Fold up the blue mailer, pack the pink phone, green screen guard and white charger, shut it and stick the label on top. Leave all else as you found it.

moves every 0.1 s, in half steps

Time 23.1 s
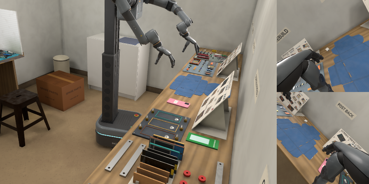C525 R556625651500600501598500480096t517487622i529606624m506607625r482607621e468516648 L621623741500600499402500519096t517513622i529394624m506393625r482393621e580541828

hold
B497500495
B491500482
B483501463
R490498499 L492496497 B475501446
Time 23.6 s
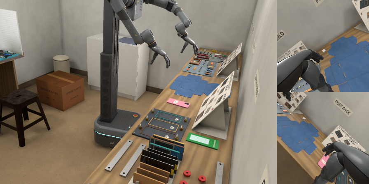C525 R544625647499600501596501473096t517487622i529606623m506607625r482607621e458516650 L615624732499600499404500526096t517513622i529394623m506393625r482393621e579541824

B470502437
R488498498 B468502434
L494496499 B469502436
B473502445
L509502505 B479501458
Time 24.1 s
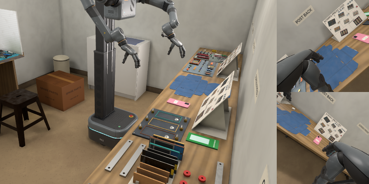C525 R494625640501600501588500452096t517487622i529606623m506607625r482607621e413516663 L582623706500600499412500548096t517513622i529394623m506393625r482393621e571541802

B487501476
R508500499
R510502499 L508504501
hold
hold
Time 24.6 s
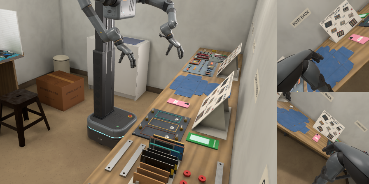C525 R491625640500600501587500450096t517487622i529606623m506607625r482607621e406516666 L581624704500600499413500550096t517513622i529394623m506393625r482393621e569541800

hold
hold
Lt501500500i500499500 B500500500
Lt524485503i501493497m500495499r500499500
Lt552456495i502478488m500484496r499490497
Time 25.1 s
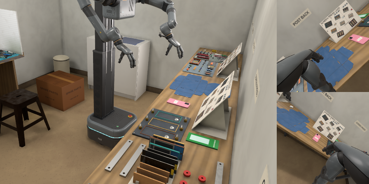C525 R490625640500600501587500450096t517487622i529606623m506607625r482607621e406516666 L580623704500600499413500550096t529507624i529391622m506391624r482392621e569541800

Lt559426476i504469479m500468489r498480491
Lt532410457i503470477m500466484r497475486
Lt493421456i502484485m500471482r497474481
Lm500486489r498483486
Li500496496m500492492r499489489
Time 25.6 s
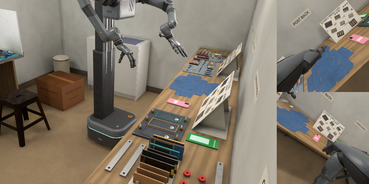C525 R490625640500600501587500450096t517487622i529606623m506607625r482607621e406516666 L580623704500600499413500550029t565401576i533362602m506349604r478359601e569541800

Lt490493497
Rt501501500i500501500
Rt524515503i501507497m500505499r500501500 Li500497496
Rt552544495i502522488m500516496r499510496 Li501496495
Rt559573476i504531479m500532489r498520491
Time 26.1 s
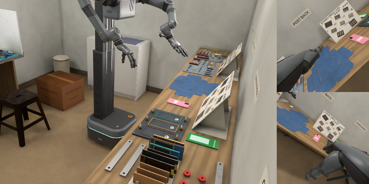C525 R490625640500600501587500450091t554511623i530619618m506617623r482612619e406516666 L580623704500600499413500550028t559397574i533358598m506347601r478356597e569541800

Rt532590457i503529477m500534484r497525486 Li500498497
Rt493579456i502516485m500528482r497526482 Li500498498
Rt478549471m500514489
Ri501505495m500508492r499510491
Rt490507497r499504495
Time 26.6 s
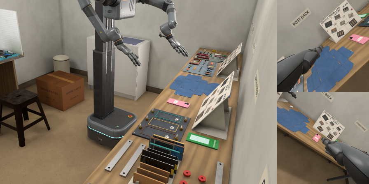C525 R490625640500600501587500450027t562601575i533638602m506651604r478642600e406516666 L580623704500600499413500550029t558397574i533356596m506347601r478356597e569541800

hold
Rt498501500i500503496 L496500501498498502500
Ri500503496r500501499 L490502497495496509500
Rt499500500i500502497 L481504495492492515500
Ri500503496 L473504492489486524500e499508504
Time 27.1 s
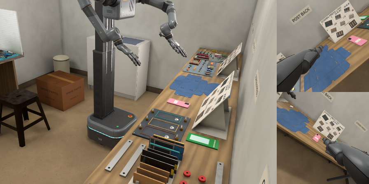C525 R490625640500600501587500450027t558603574i533641599m506653601r478644597e406516666 L577624703492600495411495546029t558397574i533356596m506347601r478356597e569542801

L464502489484482531500e501506506
L457498484479476539500e501508510
L451494481476470546500e500514514
L450486477475464552500e498518516
L450478473472460561500e499520518
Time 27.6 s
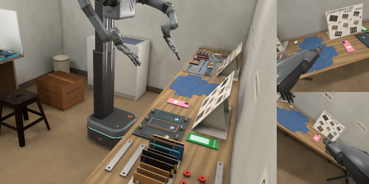C525 R490625640500600501587500450027t558603574i533641599m506653601r478644597e406516666 L563621697457585468410464525029t558397574i533356596m506347601r478356597e569545804

L453464466471454567500e499520518
L462452463470448573500e497524523
L476442461471442579500e496528527
L495432462472436585500e495526525
L515424465471430591500e494528529
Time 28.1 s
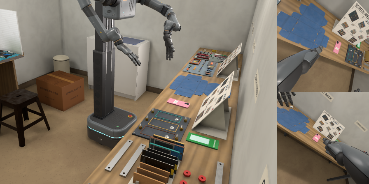C525 R490625640500600501587500450027t558603574i533641599m506653601r478644597e406516666 L557604685445529422451413502029t558397574i533356596m506347601r478356597e568551809

L538420470471426595500e492530531
L564422479474424601500e491530534
L590428491475422607500e490528532
L612440506475420611500e487530536
L629456524474420613500e485532536
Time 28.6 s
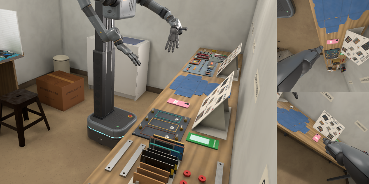C525 R490625640500600501587500450027t558603574i533641599m506653601r478644597e406516666 L578585681504483401532407517029t558397574i533356596m506347601r478356597e566559818

L641478542474420615500e485530538
L646500562474420617500e485530536
L644522578474422619500e483528537
L639542593473422619500e481526537
L626560605470422615500
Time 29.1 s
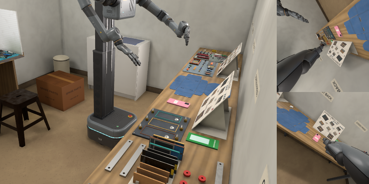C525 R490625640500600501587500450027t558603574i533641599m506653601r478644597e406516666 L623590704579521443560493580029t558397574i533356596m506347601r478356597e562565828

L611570611469422611500
L595572614469420607500
L578558606473420597500e487512522
L557536589481426581500
L532516566489436566500
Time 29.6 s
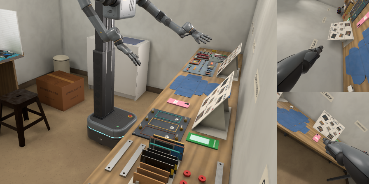C525 R490625640500600501587500450027t558603574i533641599m506653601r478644597e406516666 L644607733558580483476537590029t558397574i533356596m506347601r478356597e559568835

L515502550495446553500e502498500
L502496540499456547500e503498495
L493494533502462542500e504494497
L486494530501468538500e506494497
L480496529503472536500
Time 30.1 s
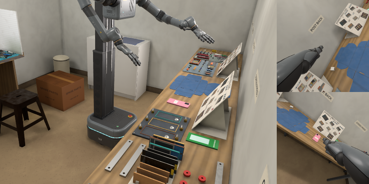C525 R490625640500600501587500450027t558603574i533641599m506653601r478644597e406516666 L642607743527596498435520573029t558397574i533356596m506347601r478356597e560567835

L475496524505476534500
L477492520504480528500
L476494516503484524500
L478494515503488522500
L481496511503490518500
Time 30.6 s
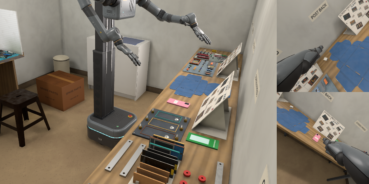C525 R490625640500600501587500450027t558603574i533641599m506653601r478644597e406516666 L634606749501600503420499560029t558397574i533356596m506347601r478356597e561566835

L487496508502494512500
L493498505501496508500
L496498503
hold
hold
hold
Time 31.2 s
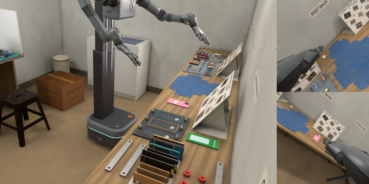C525 R490625640500600501587500450027t558603574i533641599m506653601r478644597e406516666 L632606750494600504418493557029t558397574i533356596m506347601r478356597e561565835

R502498498
R505496489498502498500
R512492472493504495500i500503496
R520486455489506493500
R524482438485510492500e488536502
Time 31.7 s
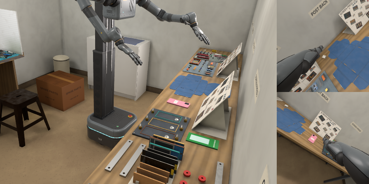C525 R494623632504600495585494447028t558603574i533642598m506653601r478644597e405518666 L632606750494600504418493557029t558397574i533356596m506347601r478356597e561565835

R528478425482512490500i500502498e488550502
R533478419482514490500i500503497e496558499
R539478416482516490500e505566495
R543482417485518492500i500502497e512576496
R550486422487518494500e525586494
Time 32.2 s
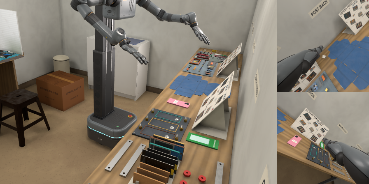C525 R504617610510597479575479437028t558603574i533643597m506653601r478644597e405534665 L632606750494600504418493557029t558397574i533356596m506347601r478356597e561565835

R557492435491516495500e538588495
R570500452496514499500i500502498e554586494
R585506472502508502500e572584494
R602512494507502505500e588578494
R618510518511494507500i500501498e602568496
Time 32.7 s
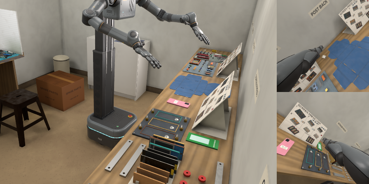C525 R526619601507598481571482432029t558603574i533644595m506653601r478644597e422556663 L632606750494600504418493557029t558397574i533356596m506347601r478356597e561565835

R631506540513488508500i500500499e611556500
R640498561516480510500i500499501e620540505
R641490581516474510500e620526509
R639480593513468508500e617512514
R629474601511466508500i500499501e612502518
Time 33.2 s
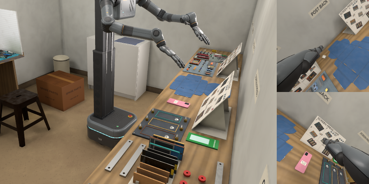C525 R564617622500600496586497448028t558603574i533643596m506653601r478644597e454566665 L632606750494600504418493557029t558397574i533356596m506347601r478356597e561565835

R616466603511466508500e602494520
R601462601509466507500e590488522
R584462591505468505500e576484522
R566466580505472505500e562484522
R545474562503478504500
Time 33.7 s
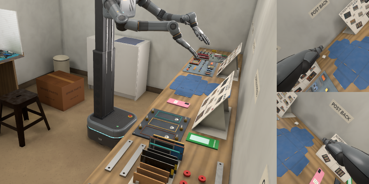C525 R586608645494600501596506474028t558603574i533643597m506653601r478644597e478562671 L632606750494600504418493557029t558397574i533356596m506347601r478356597e561565835

R530480542502486502500
R515488522502492500500
hold
R500500500500500500500
hold
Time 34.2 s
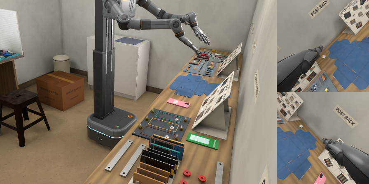C525 R590606651493600501598507481028t558603574i533643597m506653601r478644597e482561672 L632606750494600504418493557029t558397574i533356596m506347601r478356597e561565835

hold
hold
R498506500 L500506500e497510496
R498514500e498516500 L500516500e497518496
R500524500e500526500 L500524500e500526500
R500532500e500534500 L500532500e500532500
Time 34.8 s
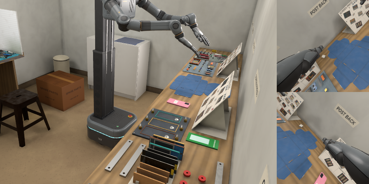C525 R590609651493600501598507481028t558603574i533643597m506653601r478644597e482564673 L632609750494600504418493557029t558397574i533356596m506347601r478356597e561569834

R500540500e500538500 L500540500e500538500
R500548500e500542502 L500548502e498542500
R500550500e500544502 L500548502e498544500
R500546500e500542502 L500546500e500544498
R500540500e500540500 L500542498e500542498
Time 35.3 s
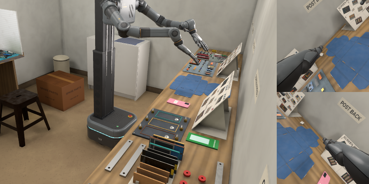C525 R590621651493600501598507481028t558603574i533643597m506653601r478644597e482575673 L632621750494600504418493557029t558397574i533356596m506347601r478356597e561580834

R500538500e500540500 L500540500e500540500
R500540500e500542500 L500540500e500540500
R500542500e500542500 L498540500e500540500
R498540500e500542500 L498538500e500540500
R498538500e500540498 L500536500e500538500
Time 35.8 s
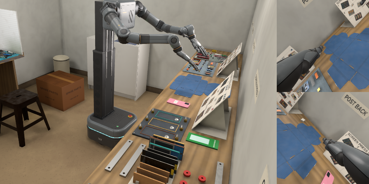C525 R590631651493600501598507481028t558603574i533643597m506653601r478644597e482586673 L632631750494600504418493557029t558397574i533356596m506347601r478356597e561591834

R500540502e500540500 L500540500e500540500
R500540500e500540500 L500540500e500540500
R500538500e500540500 L500538500e500540500
R500540500e500540500 L500540500e500540500
R500540500e500540500 L500540500e500540500
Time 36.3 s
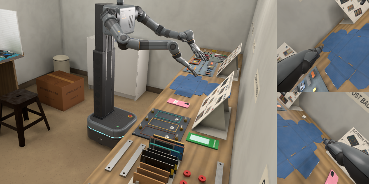C525 R590643651493600501598507481028t558603574i533643597m506653601r478644597e482597673 L632643750494600504418493557029t558397574i533356596m506347601r478356597e561602834

R500538500e500540498 L500538500e500540500
R500540500e500542500 L500540500e500542500
R500540500e500542500 L498540500e500542500
R498542500e500542500 L498542502e500542500
R498540500e500540500 L500540502e500540500
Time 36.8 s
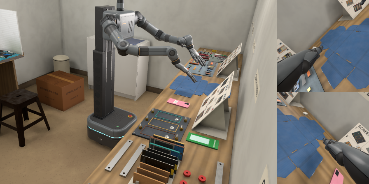C525 R590653651493600501598507481028t558603574i533643597m506653601r478644597e482609673 L632653750494600504418493557029t558397574i533356596m506347601r478356597e561613834

R500538500e500540500 L500538500e500538500
R500536502e500540500 L500538498e502540500
R500542500e500542500 L500542500e500542500
R500542500e500542500 L500542502e500542500
R500538500e500540498 L500538500e500540500
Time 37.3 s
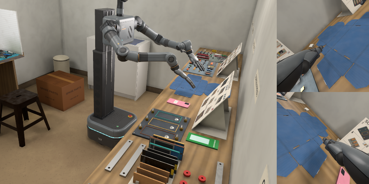C525 R590665651493600501598507481028t558603574i533643597m506653601r478644597e482620673 L632665750494600504418493557029t558397574i533356596m506347601r478356597e561625834

R500532500e500538498 L500532500e502538500
R500524500e500532498 L500524500e502532500
R500514500e500520498 L498514500e502520500
L498506500
hold
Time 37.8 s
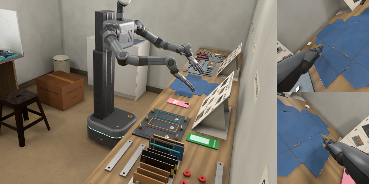C525 R590671651493600501598507481028t558603574i533643597m506653601r478644597e482626672 L632671750494600504418493557029t558397574i533356596m506347601r478356597e561631834

hold
hold
hold
R506530501 L508528501
R512554502 L516552500
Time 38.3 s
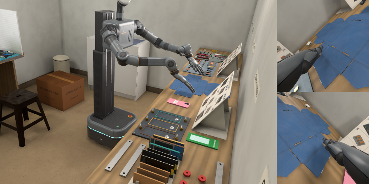C525 R590673651493600501598507481028t558603574i533643597m506653601r478644597e482627673 L633673750494600504418493557029t558397574i533356596m506347601r478356597e561632834

R512558502 L516556498
R508544501 L510544499
R493532505 L493532505
R477520511 L475520510
R458514518 L458512518m500501500
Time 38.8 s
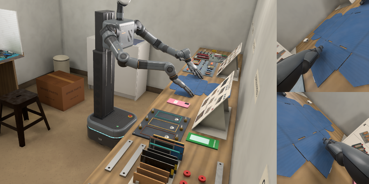C525 R590684653494600501598506481030t558603574i533643596m506655598r478644597e482630676 L632684751495600503418494557030t558397574i533356595m506344598r478355596e559635833

R447510522m500497503 L449508523i500501500
R439508525m500497504 L443506526m500503504r500501501
R439506525 L441504525m500502503
R439506525i500498502 L439506527i500501500m500503503
R439506525m500495506 L441506527i500500499m500504505
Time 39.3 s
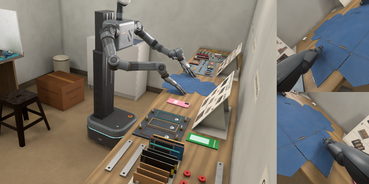C525 R574684659495600501598505481030t558603574i533643595m506655598r478645597e465637672 L617684757496600503418495557029t558397574i533357597m506345599r478356597e552639846

R441506525i500498502 L443506524m500504505
R445506522i500498502 L447506524i500500498e481498537
R454508519i500498503m500495506 L456506520i500500498m500505505
R465508513m500494506 L466506515i500499497
R481508507 L481506509i500499497m500505505
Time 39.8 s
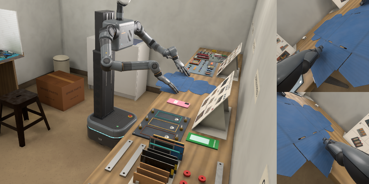C525 R564684664496600501598504481029t558603574i533643597m506654600r478644597e452640671 L606684762496600502418496557028t558397574i533358598m506347600r478356597e546640855

Rm500494507 Li500498496
Ri500499501 L498508502i500497495m500505506
R496508501m500494507 Li500497493
R495506505 L502504502i501496493
R493486521501496504500 L520484499500506502500
R488468544502492500500 L542468498498514500500i500501502
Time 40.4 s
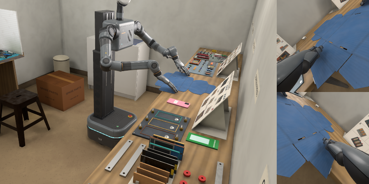C525 R562683666495600501598505482027t558603574i533642598m506651604r478644597e451640671 L607683762496600502419496559029t558397574i534354591m506349604r478356597e546639855

R480474572501490494500i500501499e474502500 L564476499493524497500m500502502
R473492595499490492500m500503497 L579496501487532494500m500497497
R468504604499488490500m500504495 L583508502485534492500i500502503m500496496
R468506604500486488500m500504495 L587510502484532490500m500496496
R468508604500486488500 L589512497484532490500
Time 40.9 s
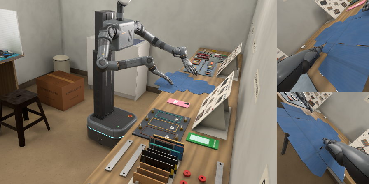C525 R555680690504600500600496492027t558603574i533643597m506652603r478644597e441644674 L627681762501600493439506579028t558397574i533357596m506348602r478356597e554632852

R470508603500488488500 L588514496487534492500
R472508601501488490500 L588512494487532492500
R474508599501488490500 L583510490486530490500
R475512594499490490500 L558518482491520491500
R476516588499496490500 L531524475495510497500
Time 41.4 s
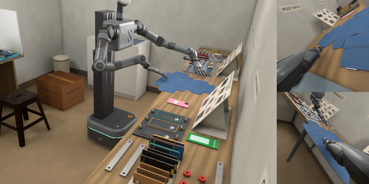C525 R548682717515599500599485503028t558603574i533643597m506653601r478644597e434652684 L648685758504598480463520591029t558397574i533357596m506347601r478356597e564628833

R481522577501504492500 L514518484
R487530564501512494500
R494532543499512496500
R497530525500506498500
R501528510
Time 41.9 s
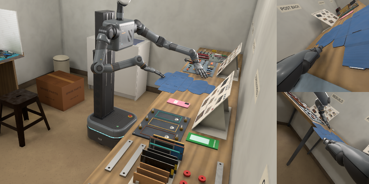C525 R545688732520598499598480496028t558603574i533643597m506653601r478644597e430659698 L650687756504598479465521591029t558397574i533357596m506347601r478356597e565627828

R502528500m500499501
R504528497500500500500
R504528499m500499502
R502518500m500498502
Rm500499502
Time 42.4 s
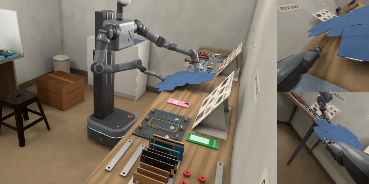C525 R546695732521598499598479496028t558603574i533643597m506653601r478644597e429660699 L650687756504598479465521591029t558397574i533357596m506347601r478356597e565627828

hold
hold
L493502479
Rm500500499 L486502458
L484502448
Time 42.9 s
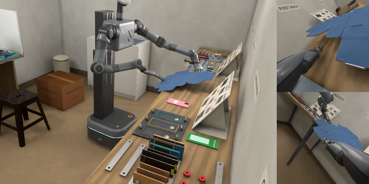C525 R546695732521598499598479496028t558603574i533643597m506653602r478644597e429660699 L649688752504598479465521591029t558397574i533357596m506347601r478356597e564628826

L485500452
Rm500499501 L482502458
Rm500499502 L479500465
Rm500498503 L477498469
R500498500m500499502 L478500473
